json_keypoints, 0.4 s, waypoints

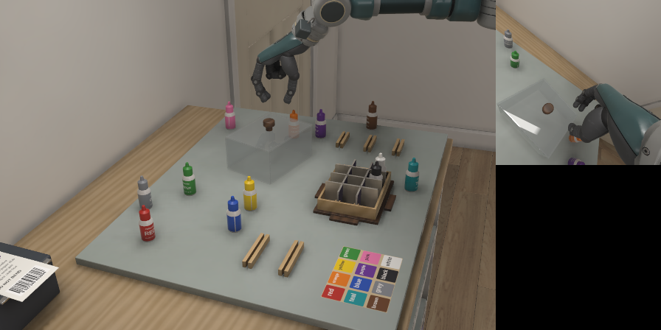R 630 -345 141, 1 1 -100, 100 -1 1, 32, tips 15 23 124, 24 70 125, 7 70 126, -10 40 66, -21 39 60. Base. Camera 222 691 596, 37 -79 -48, -92 -40 -5
{"arm": {"points": [629.3, -346.2, 261.2, 604.2, -344.7, 141.0, 656.7, -345.1, 141.5], "thumb": [15.1, 22.9, 124.2], "index": [24.0, 70.4, 125.2], "middle": [6.7, 70.5, 125.6], "ring": [-9.6, 40.0, 65.6], "little": [-21.4, 38.7, 59.9]}, "base": [0.0, 0.0, 0.000]}

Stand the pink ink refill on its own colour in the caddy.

{"arm": {"points": [763.3, -409.0, 235.7, 739.6, -398.0, 115.7, 787.3, -418.9, 115.6], "thumb": [15.3, 23.3, 124.2], "index": [23.9, 70.4, 125.2], "middle": [6.6, 70.6, 125.6], "ring": [-9.6, 39.9, 64.9], "little": [-21.2, 38.6, 59.9]}, "base": [0.0, -0.1, 0.000]}
